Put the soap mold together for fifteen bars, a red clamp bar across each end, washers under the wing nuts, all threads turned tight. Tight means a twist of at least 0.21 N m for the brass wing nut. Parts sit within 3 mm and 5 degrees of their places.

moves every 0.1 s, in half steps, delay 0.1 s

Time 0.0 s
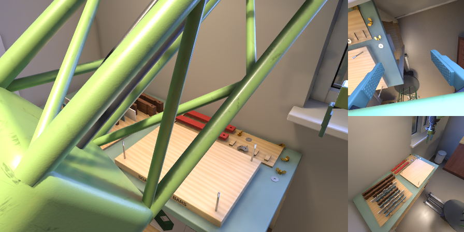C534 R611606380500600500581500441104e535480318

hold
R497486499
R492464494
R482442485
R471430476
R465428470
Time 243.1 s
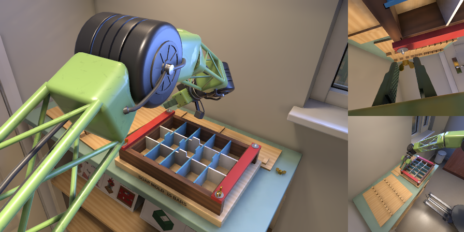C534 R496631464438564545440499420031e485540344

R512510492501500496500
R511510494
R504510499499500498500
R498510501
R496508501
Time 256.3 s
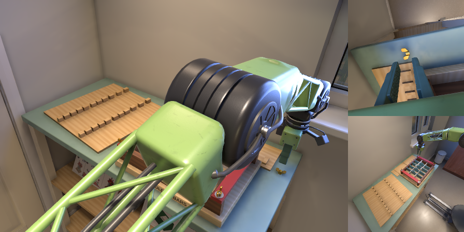C534 R592651408499600500446500416026e518552327

hold
hold
R500498500
hold
R500516500
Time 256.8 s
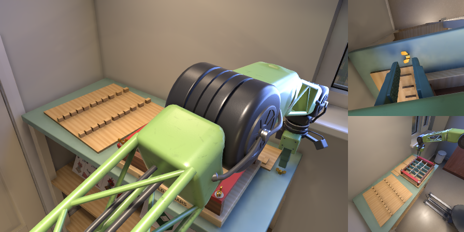C534 R592653408500600500446499416026e518553327

R499540498
R501554497
R502546499
R500526500
hold
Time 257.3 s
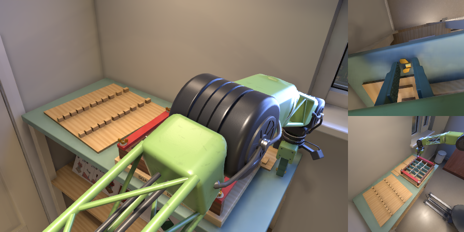C534 R592663408500600499446499416026e520558328

hold
R500500500500502500484
hold
hold
hold
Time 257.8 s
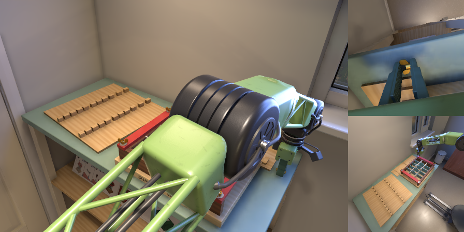C534 R592663408500600499445499417018e520558328

hold
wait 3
R497482503500496500500
R492466509500488500500
R480466523502472499500
R466482539500456500500
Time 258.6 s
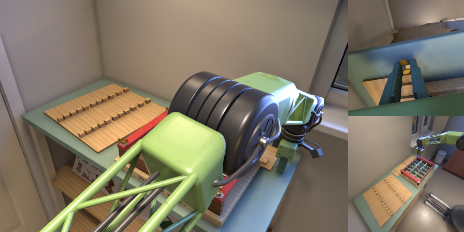C534 R591658409500600500451500413018e518555329

R457494548497446499500
R454498551499442498500
R454500551500440500500
R454498553500440500500
R456500552500440500500
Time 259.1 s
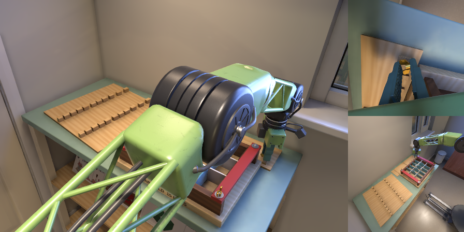C534 R579657422501600499500499400018e510559336

R454500551500440500500
R454500551498440501500
R454500553498440501500
R454500553500440500500
R454500551500440500500
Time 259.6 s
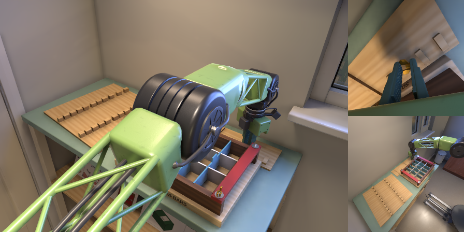C534 R567657436501600499553498415018e502566345

R454500551497440499500
R458500550497442499500
R462506544500448500500
R470514535500460500500
R481522519500478500500
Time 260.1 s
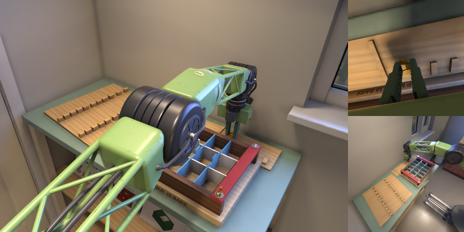C534 R556657449502600499588497453018e495577352

R492528509500492500500
R500516500
hold
R500502500500500500500
hold
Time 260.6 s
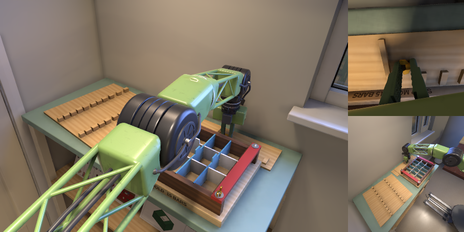C534 R554661450502600499591497459018e495579353

R500502500500500500510
R500502500500500500508
hold
hold
R500500500
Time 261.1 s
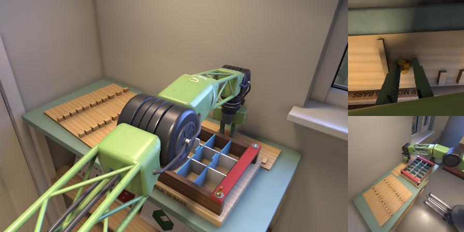C534 R554661450502600499591497459025e495579353

R500480500
R500460500500502500517
R498454501499518496500
R498464501497536492500
R497478503499548490500
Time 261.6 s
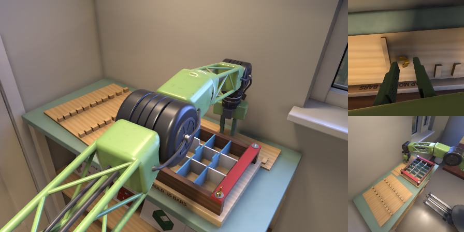C534 R554654450504600498587496451041e493575353

R496486501498556488500
R494492502499560485500
R494494502501560485500
R494490502503558484500
R495492504503558484500
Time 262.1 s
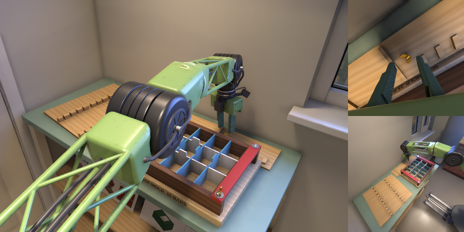C534 R553650451514599493550487414043e489572354

R495492504505558484500
R496492501507558483500
R494492502509558482500
R494494502509558482500
R496494501509558482500
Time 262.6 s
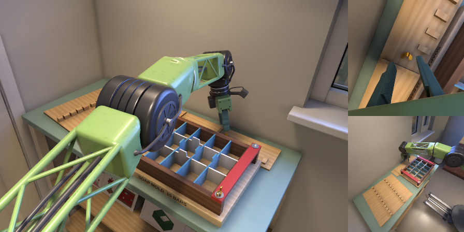C534 R551648452524596489497490401043e484570356

R498498501511554482500
R500510500508542487500
R503514497506526492500
R504516499503512495500
hold
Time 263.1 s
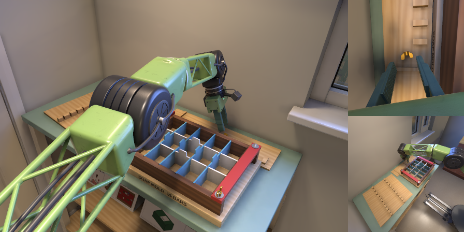C534 R551650451531594486459499409043e482572358

R500498500500500500500
hold
R500500500499500498500
R498502501492500484500
R496504499486498469500
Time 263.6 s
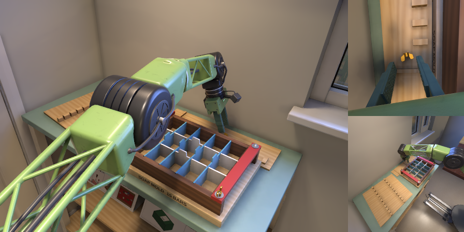C534 R551650451533593485459500409043e481572359

R494510500482498459500
R499508498482498459500
R511514494489498472500
R522520491494500487500
R523520488
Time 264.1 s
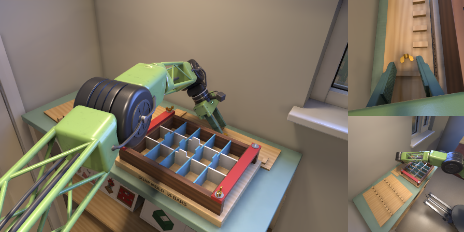C534 R552653450558578475460500408043e474576363

R515526493499500498500
R509518495
R506514498500500500481
R502512499
hold
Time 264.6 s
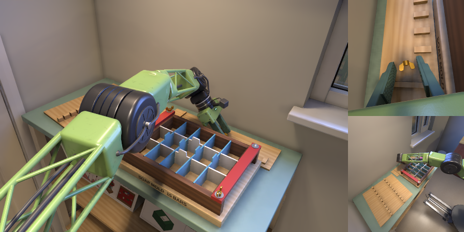C534 R555658449559577474460500408038e475579363

hold
hold
hold
R503500501500500500490
hold
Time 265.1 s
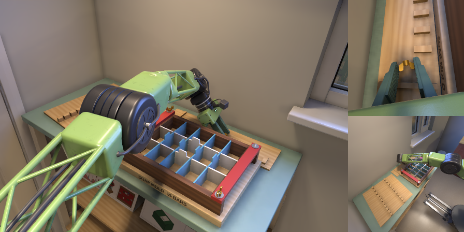C534 R555658449559577474460500408031e475579363

R500500500
hold
hold
hold
hold
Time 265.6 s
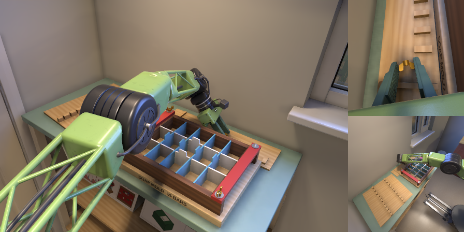C534 R555658449559577474460500408030e475579363

R500480500
R501460497504500501500
R504452488516504505500
R510458478532510513500
R511468471542516520500
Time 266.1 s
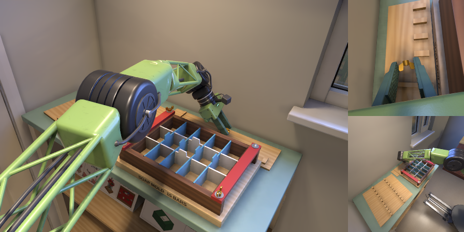C534 R557650447555581481456509410030e477563358

R512472467550518523500
R513476464552520525500
R513474462552520529500
R511474463551520532500
R513474464549522532500
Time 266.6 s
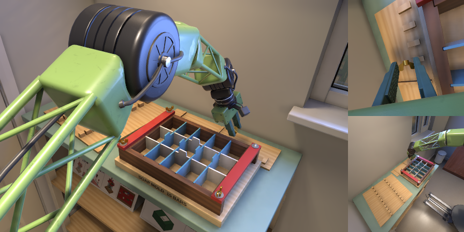C534 R560643437534593514436534431030e487532339

R513474468542520530500
R510478473535516529500
R509480476532514525500
R509480476529512524500
R507480477527512525500
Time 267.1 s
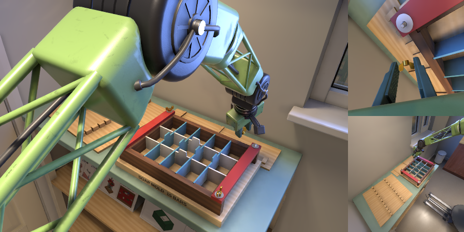C534 R562637430515590541418535454030e495519325

R508482479525512525500
R510478478525512525500
R509478476526512527500
R509478476527512529500
R509480476525510532500
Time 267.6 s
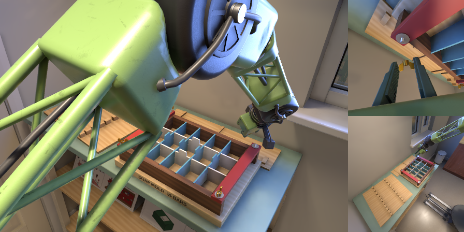C534 R565631423500580560407522471030e503514314

R510482473528512535500
R511490471529512537500
R510504478522508529500
R504518488513504515500
R499516496506502506500
